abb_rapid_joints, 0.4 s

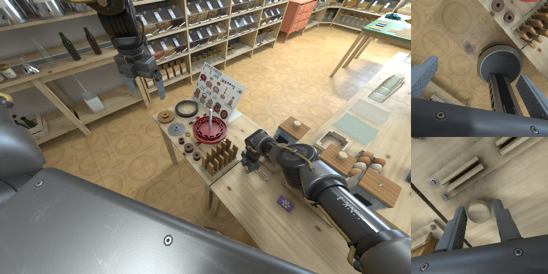R joints 63 -11 -129 27 -51 14 14, 563 -73 24, 0 0 -100, -79 -61 0, 37. L joints 137 45 -129 112 -75 28 150, 471 361 509, 0 0 -100, 0 -100 0, 110. Torso joints 923. Base. Camera 121 24 831, 57 20 -80, 33 -94 0
T_ROB_R: MoveAbsJ [62.9,-11.2,-128.7,26.6,-50.5,13.6,14.2], vmax, fine, tool0;
T_ROB_R: g_MoveTo 37.3;
T_ROB_L: MoveAbsJ [136.7,44.8,-128.9,112.2,-75.4,27.8,149.9], vmax, fine, tool0;
T_ROB_L: g_MoveTo 110.0;
Set_torso [923.5];
Set_base [0.0,0.0,0.0];

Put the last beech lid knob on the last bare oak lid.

T_ROB_R: MoveAbsJ [62.8,-11.3,-128.9,26.3,-50.5,13.9,14.2], vmax, fine, tool0;
T_ROB_R: g_MoveTo 21.3;
